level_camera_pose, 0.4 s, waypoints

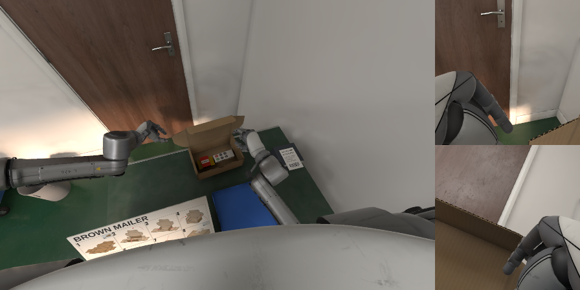R 84 633 440, -46 66 60, -17 -73 67, 17, tips 15 28 134, 17 76 135, 7 47 80, -11 43 71. L -232 615 438, 53 83 19, 35 0 -94, 12, tips 15 -30 135, 17 -71 136, 7 -47 80, -11 -44 71. Base. Head -9 57. Camera 832, 0 84 54, 100 0 0
R521658360454566560483427567017t500500500i500500500m500500500r500500500 L442654359553583519535500406012t500500500i500500500m500500500r500500500 B500500500 E500500

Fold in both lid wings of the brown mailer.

R533656364462584538475451584004t501510498i501489498m499500498r500501499 Lt500501500m500500501r500500499 E499500
